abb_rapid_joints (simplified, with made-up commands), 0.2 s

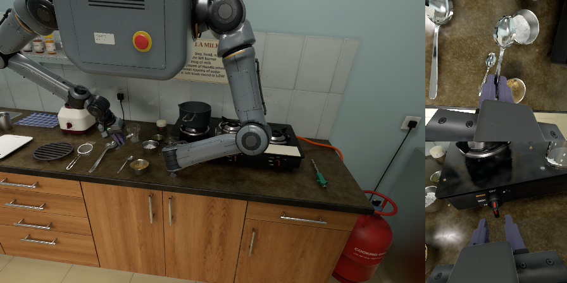R joints -17 25 -75 98 69 -19 19, 238 -102 95, 82 0 -58, 1 -100 0, 30. L joints 27 65 -96 125 1 -48 98, 251 200 129, 35 -20 -91, 3 -97 23, 9. Torso joints 652. Base. Camera -712 -287 693, 88 6 -47, 10 -99 6
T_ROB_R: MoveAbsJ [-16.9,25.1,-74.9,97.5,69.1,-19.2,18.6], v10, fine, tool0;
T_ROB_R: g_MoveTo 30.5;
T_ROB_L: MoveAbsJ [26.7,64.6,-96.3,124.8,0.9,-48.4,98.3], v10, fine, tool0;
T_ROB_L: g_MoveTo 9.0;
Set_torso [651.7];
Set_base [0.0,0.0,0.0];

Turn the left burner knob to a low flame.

T_ROB_R: MoveAbsJ [-16.9,25.1,-74.9,97.6,69.1,-19.2,18.6], v10, fine, tool0;
T_ROB_L: MoveAbsJ [22.8,61.9,-102.9,118.2,20.5,-51.3,80.1], v400, fine, tool0;
T_ROB_L: g_MoveTo 0.0;
Set_base [0.0,-0.1,0.0];
